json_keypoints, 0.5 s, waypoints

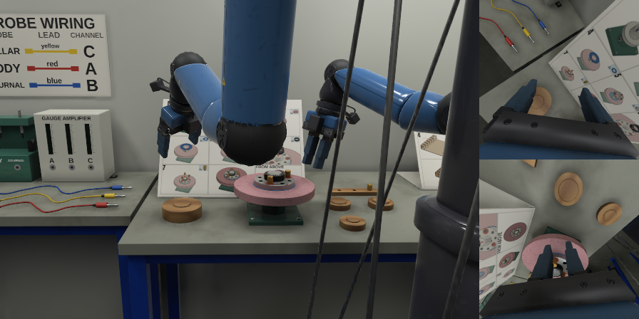R 455 -21 132, -2 26 -96, -89 -44 -10, 26. L 530 312 173, 54 11 -84, 51 -83 22, 84. Base. Camera -420 346 379, 95 -19 -25, -20 -98 1
{"right": {"points": [457.7, -53.0, 247.3, 476.2, -11.2, 133.9, 434.8, -31.6, 129.1]}, "left": {"points": [465.8, 298.9, 273.4, 556.4, 268.1, 184.3, 503.7, 355.1, 161.5]}, "base": [0.0, 0.0, 0.000]}

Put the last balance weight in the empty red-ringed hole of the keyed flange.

{"right": {"points": [467.7, -149.4, 222.4, 518.1, -127.1, 112.8, 487.0, -165.4, 102.4]}, "left": {"points": [465.9, 298.8, 273.4, 556.5, 268.0, 184.2, 503.8, 355.0, 161.5]}, "base": [0.1, 0.1, 0.000]}
